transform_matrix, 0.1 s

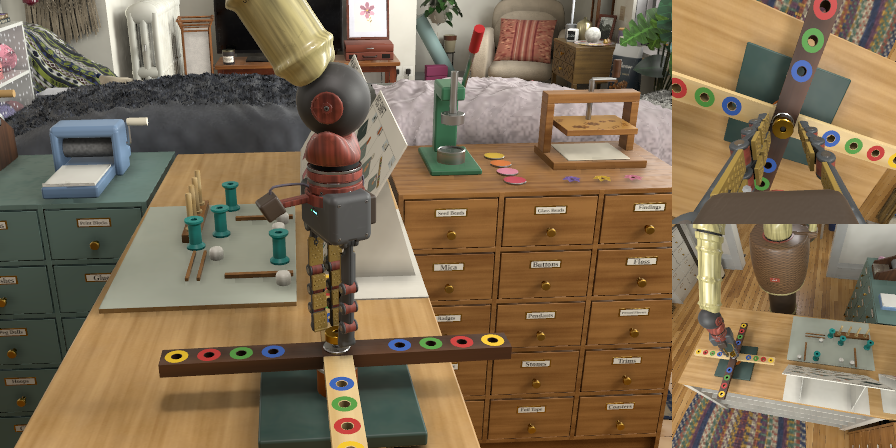R 685 -135 121, 0 0 -100, 40 -92 0, 39. Base. Camera 659 -956 574, 3 93 -37, 100 -4 -1
matrix: 0.917 0.398 0.002 0.685 0.398 -0.917 0.002 -0.135 0.003 -0.001 -1.000 0.121; gripper: 0.039
base: 0.000 0.000 0.000

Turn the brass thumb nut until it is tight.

matrix: 0.602 0.798 0.005 0.685 0.798 -0.602 -0.004 -0.135 0.000 0.006 -1.000 0.121
